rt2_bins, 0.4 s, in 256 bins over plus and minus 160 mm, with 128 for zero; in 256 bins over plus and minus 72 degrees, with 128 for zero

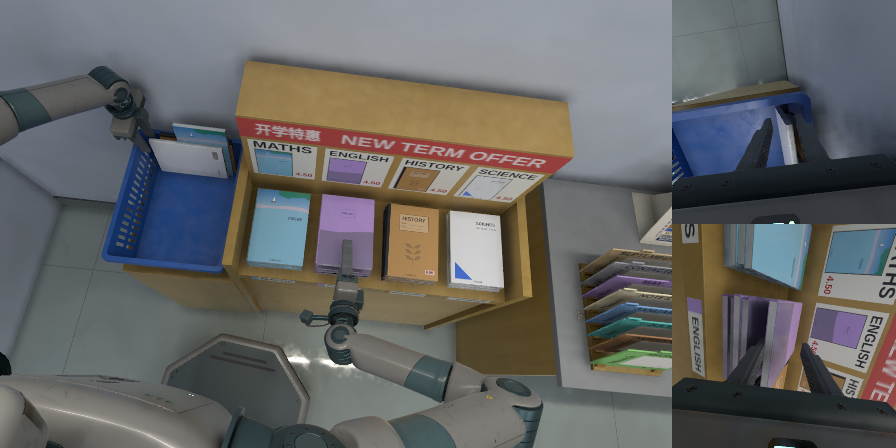R 504 -259 215, 90 11 -42, 42 5 91, 58. L 718 367 155, 4 1 -100, 99 12 4, 40. Base. Camera 194 -207 1248, 35 -1 -94, 21 -97 9

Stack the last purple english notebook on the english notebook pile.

0 104 126 127 127 142 128 139 117 117 115 128 128 128 176 128 128 128
